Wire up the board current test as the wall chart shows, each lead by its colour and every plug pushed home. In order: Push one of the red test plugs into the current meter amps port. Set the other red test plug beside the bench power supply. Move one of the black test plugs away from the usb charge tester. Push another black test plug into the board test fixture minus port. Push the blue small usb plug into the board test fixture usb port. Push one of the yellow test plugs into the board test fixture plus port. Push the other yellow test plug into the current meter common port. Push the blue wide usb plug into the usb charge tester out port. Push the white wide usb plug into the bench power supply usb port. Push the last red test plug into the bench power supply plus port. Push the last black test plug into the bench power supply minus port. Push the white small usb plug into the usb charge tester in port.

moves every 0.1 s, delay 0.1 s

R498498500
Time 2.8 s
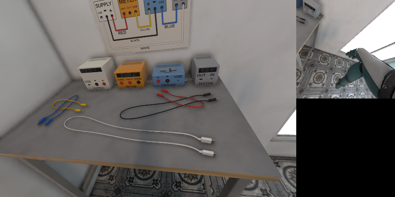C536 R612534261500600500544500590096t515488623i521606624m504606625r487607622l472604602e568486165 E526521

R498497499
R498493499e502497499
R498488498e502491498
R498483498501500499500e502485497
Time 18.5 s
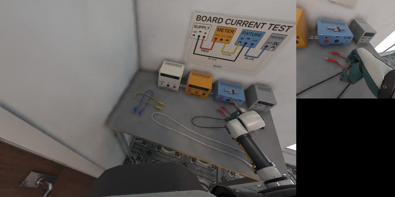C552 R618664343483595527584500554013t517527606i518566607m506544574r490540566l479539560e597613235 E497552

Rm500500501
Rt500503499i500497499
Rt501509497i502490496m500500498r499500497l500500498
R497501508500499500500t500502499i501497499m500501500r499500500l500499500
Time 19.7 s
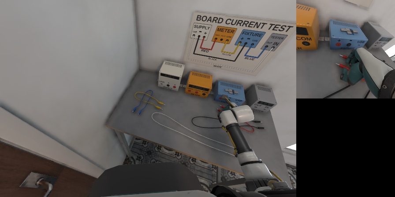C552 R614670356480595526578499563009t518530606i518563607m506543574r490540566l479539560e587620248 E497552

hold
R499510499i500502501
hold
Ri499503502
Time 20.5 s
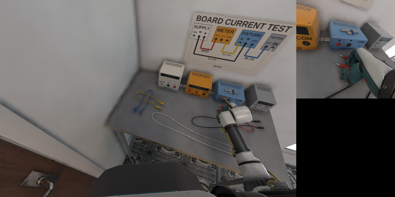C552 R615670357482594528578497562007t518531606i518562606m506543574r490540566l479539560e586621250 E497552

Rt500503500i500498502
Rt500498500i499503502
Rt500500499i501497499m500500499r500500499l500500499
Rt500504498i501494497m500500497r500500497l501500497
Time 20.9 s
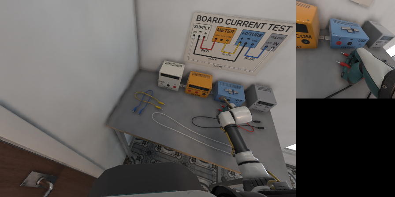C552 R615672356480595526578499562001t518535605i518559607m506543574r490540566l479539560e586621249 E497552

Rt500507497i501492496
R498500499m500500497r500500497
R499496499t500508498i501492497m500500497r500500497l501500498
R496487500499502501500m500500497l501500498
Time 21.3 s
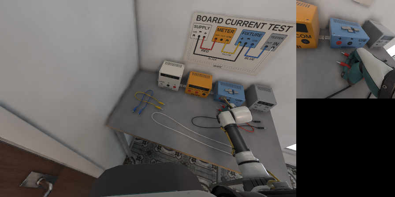C552 R614672356480595526578500562000t518536604i519557606m506543571r490540563l479539557e585621249 E497552

R491475501499504501500t501507498i501493497m500500497r500500497l500500498
R478474505497511504500t501504499i501496498m500500497r500500497l500500498
R463483509495521507500t501502499i501497498m500500497l500500498
R451491513494527510500t501503499m500500497r500501497l500501498
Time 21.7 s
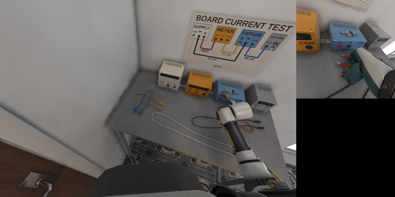C552 R610665356479595525583503556000t518536606i519557607m506544567r490540560l479539554e584621250 E497552

R447493514494530512500t501505498i501495498m500500497l500501498
R448493514495530512500t501506497i501494497m500501498
R449494513496529512500t501507497m500501498r500501499l500501499
R448493512497529513500t501508496i501493496m500501499
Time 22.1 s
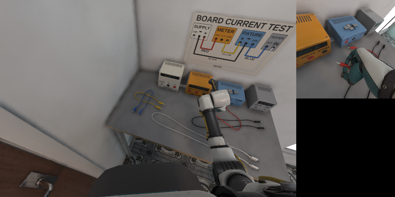C552 R591662362475593528596520519000t518535606i519557607m506544564r490541557l478540552e564626264 E497552

R449493512499529513500t501507497i501494496r500501499l500501499
R451495512500528512500i501493496r499501499
R454498512501526511500i501494496
R467503513502519509500t500503499i500496498r500501499
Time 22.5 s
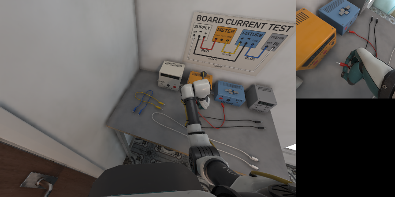C552 R570660368472588537590538480000t518535606i519557607m506545563r490542556l478541551e546624277 E497552

R485510513501510505500i500497498
R498511509
hold
hold
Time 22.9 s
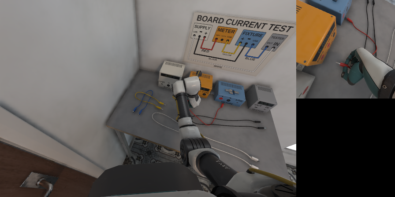C552 R562664373472586543582545465001t517535606i519557607m506545563r490543556l478542551e541621282 E497552

hold
R499498499
Rt501504498i501495498r499500500
R500499501t501506497i501494497
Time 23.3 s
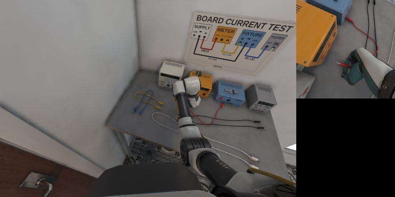C552 R562664373472586543582545465001t517535606i519557607m506545563r490543556l478542551e541621282 E497552

R501499502
R501499503t501507497i501493496
R500499503
R500499503
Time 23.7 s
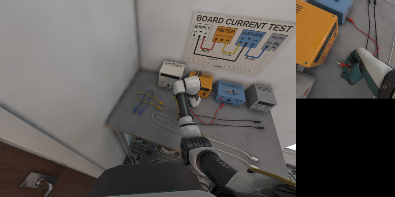C552 R563664374472586543582545465000t517535606i519557607m506545563r489543556l478542551e541620283 E497552

R500499502
hold
hold
hold
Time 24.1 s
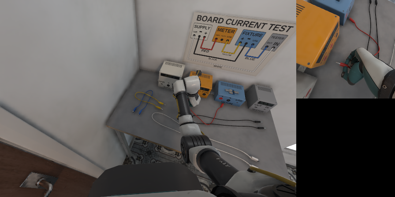C552 R563664375472586543582545465000t517535606i519557607m506545563r489543556l478542551e541620284 E497552

hold
hold
R499498499
hold
R499498498
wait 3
R501498508504504499500
R502499516507507498500
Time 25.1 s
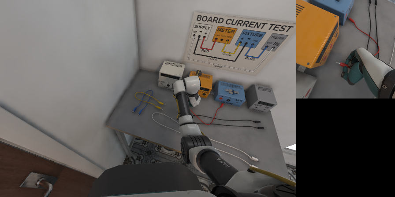C552 R563664375472586543582545465000t517535606i519557607m506545563r489543556l478542551e541620284 E497552

R502499517506506498500
R503498513
R503498509
R503497507
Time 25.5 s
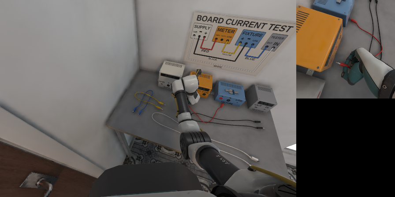C552 R565665382477583551581546462000t517535606i519557607m506545563r489543556l478542551e541617287 E497552

R501498505
R501497505
R501498504
R501498503
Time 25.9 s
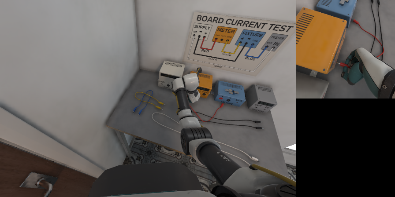C552 R566664385477583551581546462000t517535606i519557607m506545563r489543556l478542551e541615290 E497552

hold
R499498500
hold
hold
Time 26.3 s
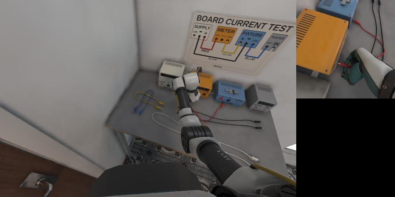C552 R566665386477583551581546462000t517535606i519557607m506545563r489543556l478542551e542614291 E497552

R500498503
R501498507
R501497508t502508497i502492495
R501496509t503509496i502490494
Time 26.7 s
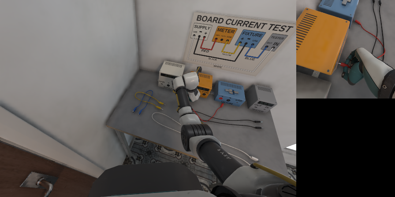C552 R567665387477583551581546462000t516536605i519557607m506545563r489543556l478542551e542613293 E497552

R501496509t503511496i502488493
R502496510t504512495i503487492
R501496509t504513494i502485490
R500495508t505515493i500483488
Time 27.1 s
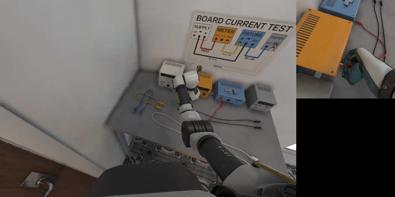C552 R567665390477583551580546462000t516537605i520557608m506545563r489543556l478542551e542611296 E497552

R500496506i503484489
hold
Rt505514493
hold
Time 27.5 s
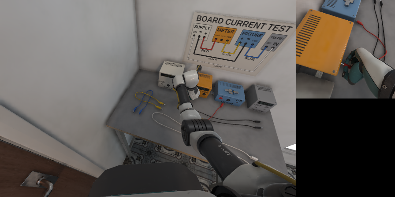C552 R567664390477583551580546462000t516537605i519557607m506545563r489543556l478542551e542610297 E497552

hold
R500496506
R499495506
R498494507
R497493507
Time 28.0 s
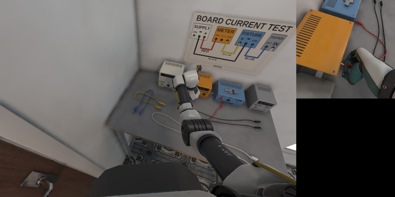C552 R567664390477583551580546462000t516537605i519557607m506545563r489543556l478542551e542610297 E497552

hold
hold
hold
R499495506t506513494i503483488
R500496506
